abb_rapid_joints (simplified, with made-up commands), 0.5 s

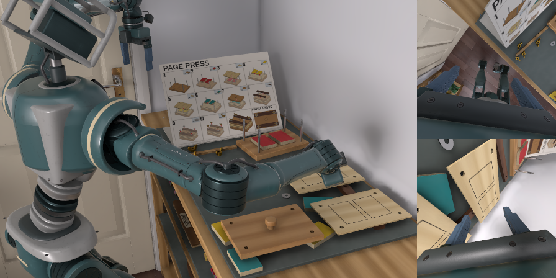R joints 109 95 -116 90 -54 38 17, 496 -516 101, 74 32 -59, 32 60 73, 70. L joints 138 37 -105 99 -51 98 -120, 389 150 310, 0 0 -100, 0 -100 0, 110. Torso joints 367. Base. Camera -485 -1026 708, 64 63 -43, 69 -72 -4
T_ROB_R: MoveAbsJ [108.8,94.7,-115.9,89.8,-54.5,38.4,17.2], v10, fine, tool0;
T_ROB_R: g_MoveTo 70.2;
T_ROB_L: MoveAbsJ [137.7,36.7,-105.4,99.3,-50.8,98.5,-119.6], v10, fine, tool0;
T_ROB_L: g_MoveTo 110.0;
Set_torso [367.4];
Set_base [0.0,0.0,0.0];

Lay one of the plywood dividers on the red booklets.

T_ROB_R: MoveAbsJ [119.5,103.4,-126.7,72.2,-25.5,52.7,-10.0], v300, fine, tool0;
T_ROB_L: MoveAbsJ [137.5,36.8,-105.5,99.5,-51.0,98.3,-119.6], v10, fine, tool0;
Set_torso [368.9];
Set_base [-0.1,0.1,0.0];
